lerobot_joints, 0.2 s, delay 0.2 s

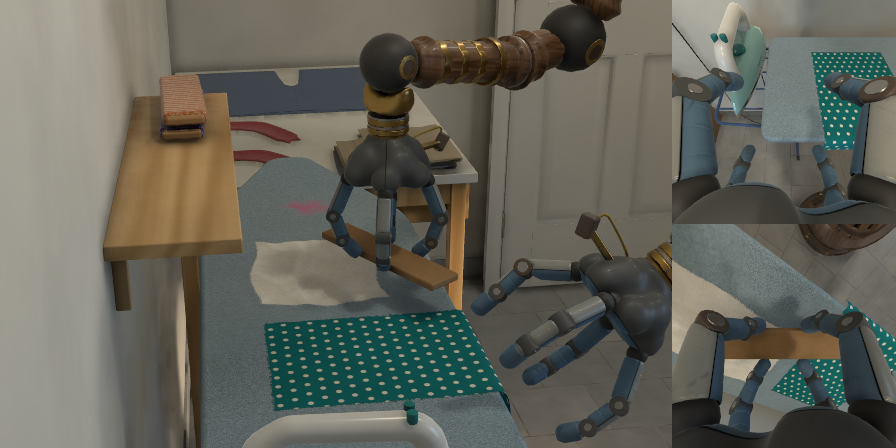R joints 19 22 -53 86 17 -99 -42, 623 -48 954, 0 -1 -100, 23 97 -1, 74, tips 0 -48 178, 46 -2 177, -2 46 178, -47 2 178. L joints 8 -29 10 114 30 -33 104, 530 345 972, 83 0 -56, 40 -71 58, 151, tips 0 85 179, 85 0 179, 0 -85 179, -85 0 179. Torso joints 637. Base. Camera 866 1304 1563, -11 -92 -38, -99 13 -1
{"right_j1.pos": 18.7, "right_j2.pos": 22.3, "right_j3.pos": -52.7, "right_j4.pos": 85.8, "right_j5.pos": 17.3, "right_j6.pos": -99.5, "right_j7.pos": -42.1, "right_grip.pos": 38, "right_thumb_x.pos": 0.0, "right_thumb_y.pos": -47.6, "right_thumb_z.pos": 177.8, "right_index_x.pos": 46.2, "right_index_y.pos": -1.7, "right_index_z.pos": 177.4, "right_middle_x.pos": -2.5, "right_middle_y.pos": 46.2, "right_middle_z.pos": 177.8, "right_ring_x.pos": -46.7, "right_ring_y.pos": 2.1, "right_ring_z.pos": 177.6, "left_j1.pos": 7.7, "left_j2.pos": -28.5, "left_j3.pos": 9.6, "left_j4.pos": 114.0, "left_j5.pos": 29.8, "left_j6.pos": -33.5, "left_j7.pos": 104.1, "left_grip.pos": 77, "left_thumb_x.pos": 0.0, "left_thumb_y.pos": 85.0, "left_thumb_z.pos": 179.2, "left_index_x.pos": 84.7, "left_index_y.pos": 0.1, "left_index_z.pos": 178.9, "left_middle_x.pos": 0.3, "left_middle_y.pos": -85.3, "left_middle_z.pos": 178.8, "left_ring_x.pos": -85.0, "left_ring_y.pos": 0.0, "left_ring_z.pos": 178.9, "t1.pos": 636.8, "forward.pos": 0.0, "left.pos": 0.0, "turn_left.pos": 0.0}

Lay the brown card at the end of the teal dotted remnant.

{"right_j1.pos": 5.7, "right_j2.pos": 23.7, "right_j3.pos": -48.5, "right_j4.pos": 82.6, "right_j5.pos": 17.8, "right_j6.pos": -98.3, "right_j7.pos": -16.9, "right_grip.pos": 30, "right_thumb_x.pos": 0.0, "right_thumb_y.pos": -35.4, "right_thumb_z.pos": 173.8, "right_index_x.pos": 30.2, "right_index_y.pos": 11.2, "right_index_z.pos": 171.4, "right_middle_x.pos": 11.4, "right_middle_y.pos": 30.2, "right_middle_z.pos": 172.4, "right_ring_x.pos": -29.7, "right_ring_y.pos": -11.7, "right_ring_z.pos": 170.6, "left_j1.pos": 7.7, "left_j2.pos": -28.5, "left_j3.pos": 9.7, "left_j4.pos": 114.0, "left_j5.pos": 29.9, "left_j6.pos": -33.5, "left_j7.pos": 104.0, "left_grip.pos": 77, "left_thumb_x.pos": 0.0, "left_thumb_y.pos": 84.9, "left_thumb_z.pos": 179.2, "left_index_x.pos": 85.2, "left_index_y.pos": 0.0, "left_index_z.pos": 178.9, "left_middle_x.pos": -0.1, "left_middle_y.pos": -85.2, "left_middle_z.pos": 178.8, "left_ring_x.pos": -85.0, "left_ring_y.pos": 0.0, "left_ring_z.pos": 178.9, "t1.pos": 636.8, "forward.pos": 0.0, "left.pos": 0.2, "turn_left.pos": 0.0}
